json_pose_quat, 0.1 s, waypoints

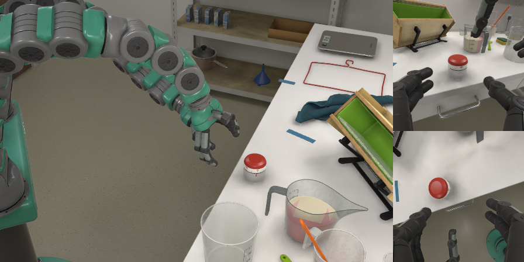R 648 -434 130, 37 -12 -92, -84 -48 -27, 90, tips 0 -54 145, 12 53 147, -12 53 147. L 690 -334 78, 44 -86 -27, -89 -46 0, 83, tips 0 51 145, 12 -50 146, -12 -50 147. Camera 230 -1385 956, 27 75 -60, 94 -35 -1
{"right": {"position": [0.648, -0.434, 0.130], "rotation": [0.046, -0.837, 0.509, -0.193], "gripper": 0.090, "thumb": [0.000, -0.054, 0.145], "index": [0.012, 0.053, 0.147], "middle": [-0.012, 0.053, 0.147]}, "left": {"position": [0.690, -0.334, 0.078], "rotation": [0.315, 0.681, -0.415, 0.515], "gripper": 0.083, "thumb": [0.000, 0.051, 0.145], "index": [0.012, -0.050, 0.146], "middle": [-0.012, -0.050, 0.147]}}

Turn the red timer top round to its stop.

{"done": true}
